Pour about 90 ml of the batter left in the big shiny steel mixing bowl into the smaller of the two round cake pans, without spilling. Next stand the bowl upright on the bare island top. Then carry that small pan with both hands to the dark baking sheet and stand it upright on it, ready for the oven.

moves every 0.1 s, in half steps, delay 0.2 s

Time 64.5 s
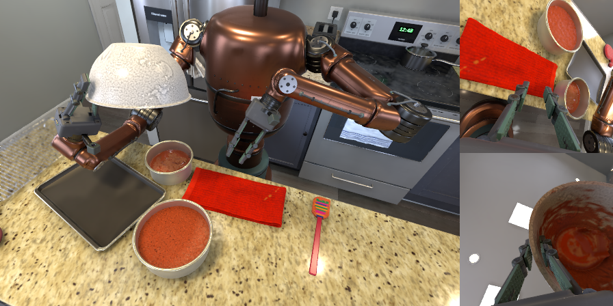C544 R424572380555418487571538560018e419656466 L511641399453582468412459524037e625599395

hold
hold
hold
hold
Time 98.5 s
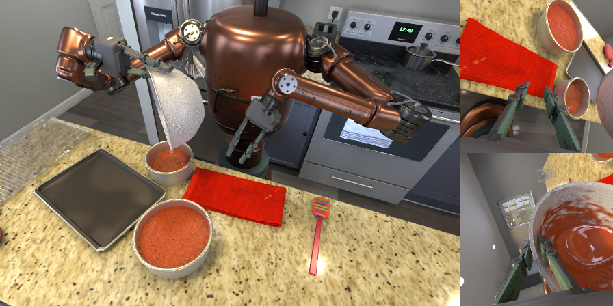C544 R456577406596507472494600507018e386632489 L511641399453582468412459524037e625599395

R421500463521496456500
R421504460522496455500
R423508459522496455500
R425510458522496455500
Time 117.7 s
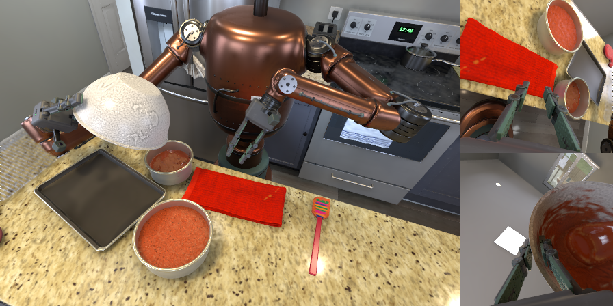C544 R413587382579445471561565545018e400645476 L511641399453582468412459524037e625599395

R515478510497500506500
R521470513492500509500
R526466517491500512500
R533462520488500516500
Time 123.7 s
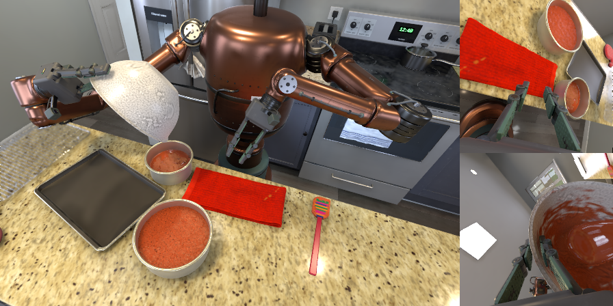C544 R429572392593470481535589529018e393635477 L511641399453582468412459524037e625599395

R498498501502500496500
R490504494505500493500
R482508489507500489500
R475514484509500483500
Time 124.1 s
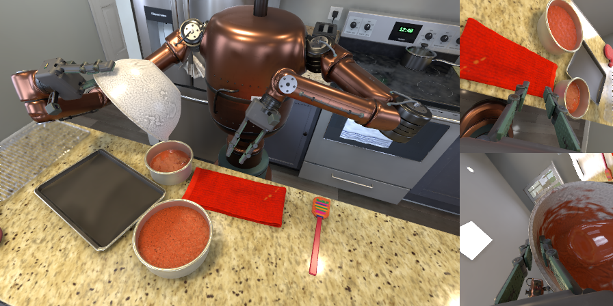C544 R430571393594471481533590528018e392635477 L511641399453582468412459524037e625599395

R471518482511500480500
R466524478515500478500
R463528475516500475500
R460532475517502474500
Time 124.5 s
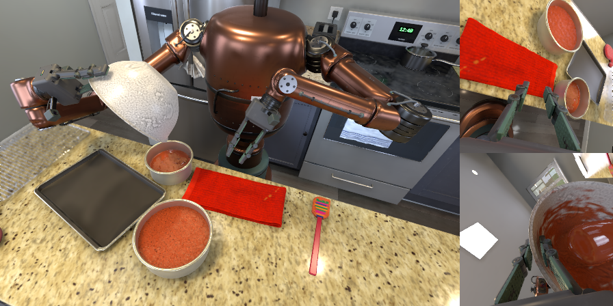C544 R426574390591465480540586532018e394637477 L511641399453582468412459524037e625599395

R460536475517502474500
R461536476517502474500
R462536478517500474500
R467536480517500474500
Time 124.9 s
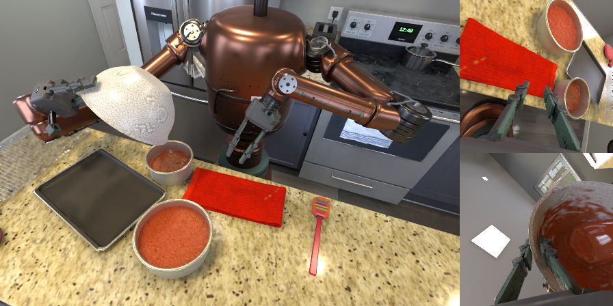C544 R419579386586455476551577538018e397641477 L511641399453582468412459524037e625599395

R470536480516500475500
R475530484513500479500
R479526487511500482500
R486518492508500486500
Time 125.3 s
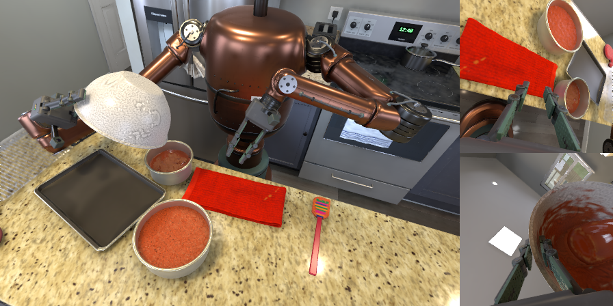C544 R414585383581448473559568544018e399644477 L511641399453582468412459524037e625599395

R492512493507500489500
R499502498
R503494501502500496500
R509486504499500503500
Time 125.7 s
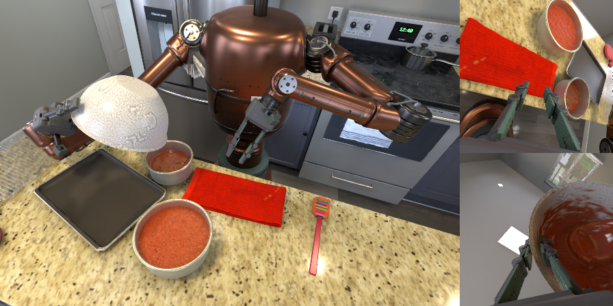C544 R411589381576443470564561547018e401647477 L511641399453582468412459524037e625599395

R514480508497500506500
R520470511494500510500
R525466516491500512500
R530460520490500515500
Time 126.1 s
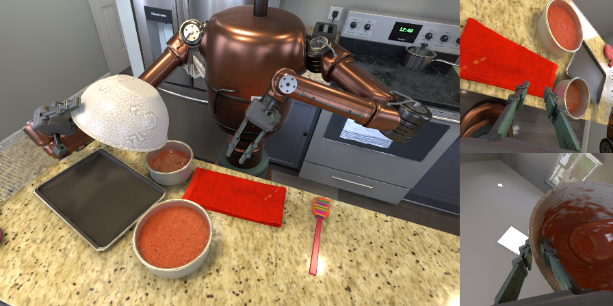C544 R412588382578445471562564546018e400645477 L511641399453582468412459524037e625599395

R534458522489500518500
R537456525489500520500
R540456525487500521500e485478495
R541458527487500521500
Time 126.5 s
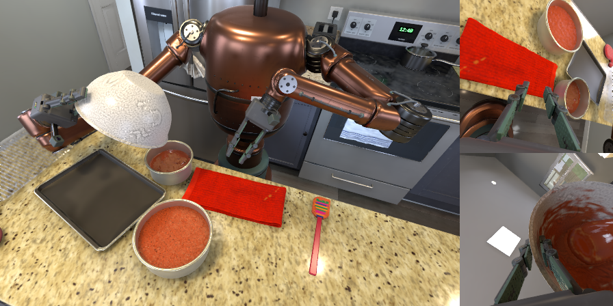C544 R417582385584452474555573541018e397642477 L511641399453582468412459524037e625599395

R543460526486500520500
R540466525488500519500
R539470524489498518500
R534474522492498514500
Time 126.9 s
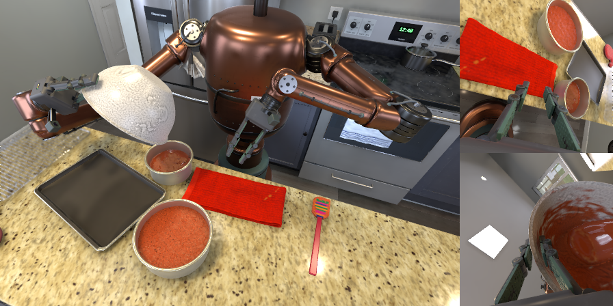C544 R424575389590462478544583534018e395638477 L511641399453582468412459524037e625599395

R529480518493498511500
R521484513495500507500
R515488510498500504500
R510492506498500501500
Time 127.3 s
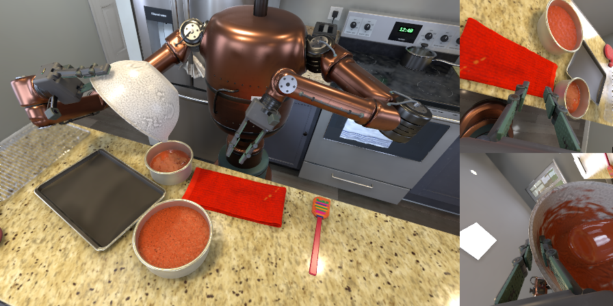C544 R429572392593470481535589529018e393635477 L511641399453582468412459524037e625599395

hold
hold
hold
hold
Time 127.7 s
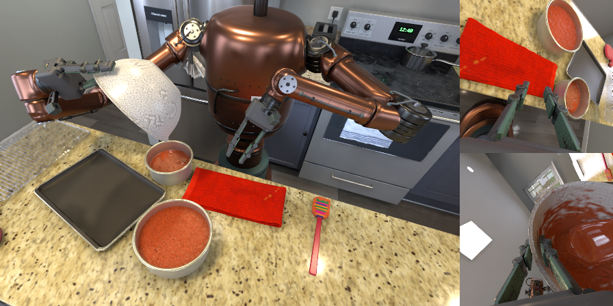C544 R431571393594472481533591527018e393635477 L511641399453582468412459524037e625599395

hold
hold
hold
R497500499504500495500
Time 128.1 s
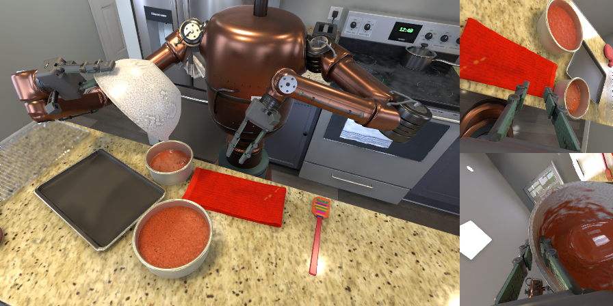C544 R431571393594472481533591527018e393635477 L511641399453582468412459524037e625599395

R493502495506500494500
R485506490507500489500
R479510487508500486500
R472516484511500482500
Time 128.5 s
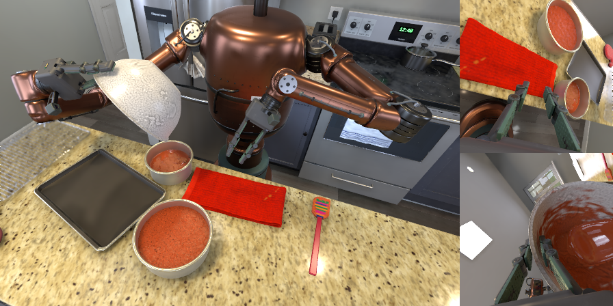C544 R430571393594471481534590528018e393635477 L511641399453582468412459524037e625599395

R466522481513500479500
R462528478516502475500
R460532475517502474500
R459536473518502471500
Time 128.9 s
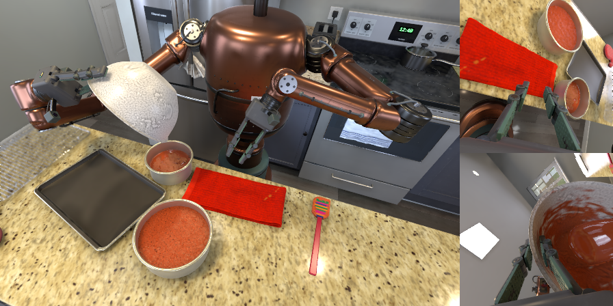C544 R425574390591464479541585533018e395638476 L511641399453582468412459524037e625599395

R457538474518500471500
R460540475518500471500
R461542476518500471500
R465540479517500474500
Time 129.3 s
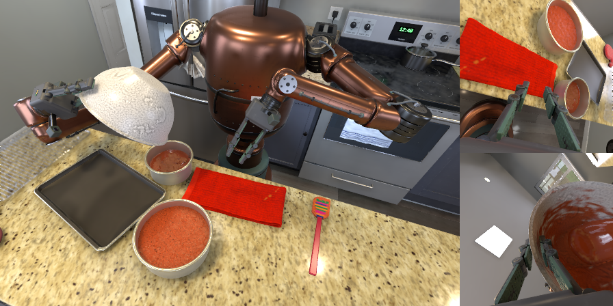C544 R418581385585453475553575540018e398642476 L511641399453582468412459524037e625599395

R468540481516500475500
R475534484515500478500
R480530486511502480500
R487522489509502483500
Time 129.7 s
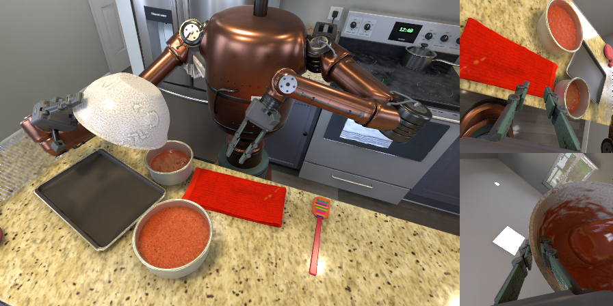C544 R412588382578445471562564546018e401646476 L511641399453582468412459524037e625599395

R491514492507500489500
R496504498
R501494502503500498500
R507484505499500503500
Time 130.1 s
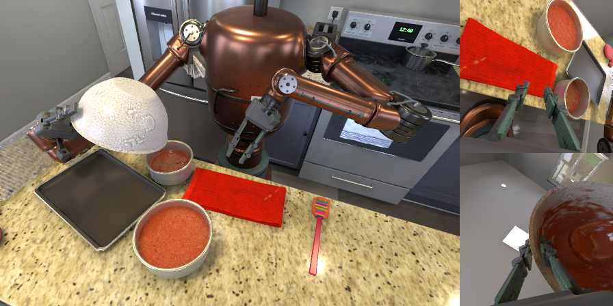C544 R410592380574440469567557548018e402648477 L511641399453582468412459524037e625599395

R512476509497500506500
R519470512494500510500
R524464514493500511500
R529460518490500515500
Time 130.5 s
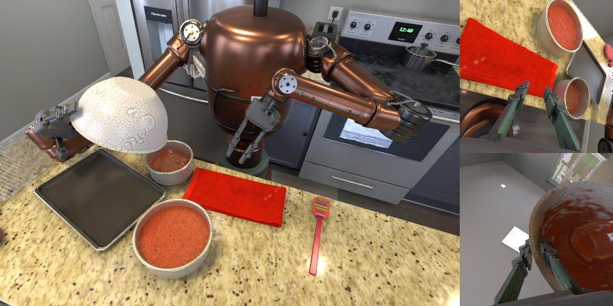C544 R411590381576442470564560547018e401646477 L511641399453582468412459524037e625599395

R533454520488498516500
R536454523488500519500
R539454524487500521500
R542456524487500521500
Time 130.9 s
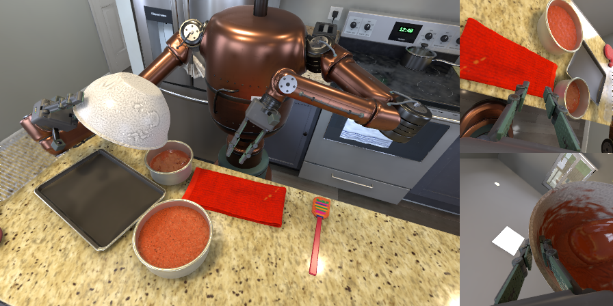C544 R415584384582449473558570543018e398643477 L511641399453582468412459524037e625599395

R540458525487500521500
R540462525488498519500
R536468523489500518500
R533472520492500514500
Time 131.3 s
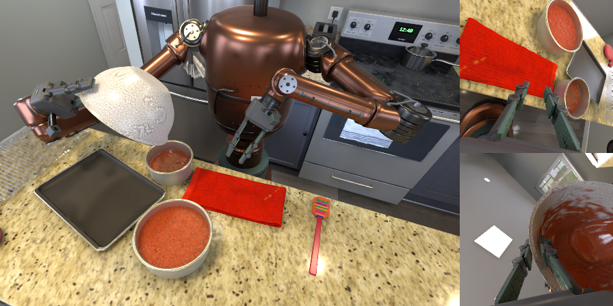C544 R422577388588459477547580536018e395639477 L511641399453582468412459524037e625599395

R528478516493500511500e494490497
R521484513495500507500e497494495
R515488510e497496495
R505494504e501500497
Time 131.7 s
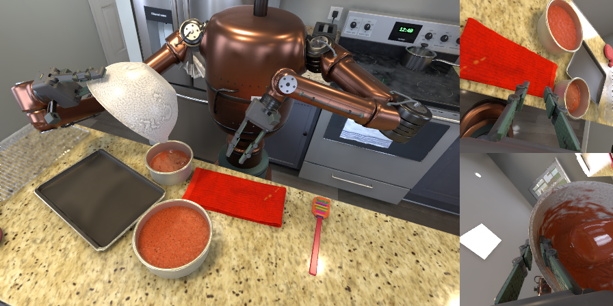C544 R427573391592466479539587531018e393636477 L511641399453582468412459524037e625599395

R497500499504500495500
R490506494506500490500
R482512489508500486500
R477516483509500483500
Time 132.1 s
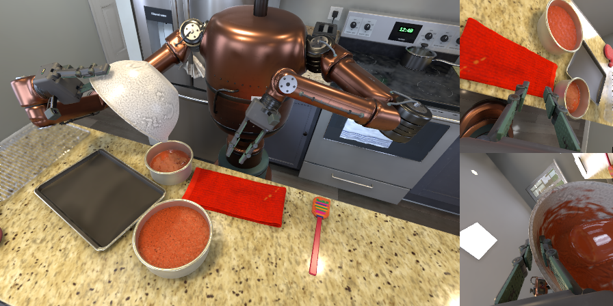C544 R428572391592468480537588530018e394636477 L511641399453582468412459524037e625599395

R471520482512500481500
R466526478515500478500
R464530477516500475500
R461534476517500474500
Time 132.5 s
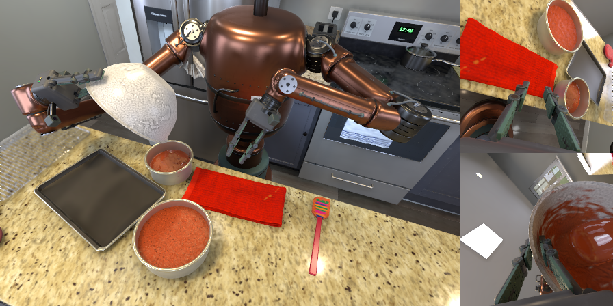C544 R424576389590461478544583534018e395639476 L511641399453582468412459524037e625599395

R461536476516500472500
R464540477517502474500
R465540479516502472500
R468540481516502475500
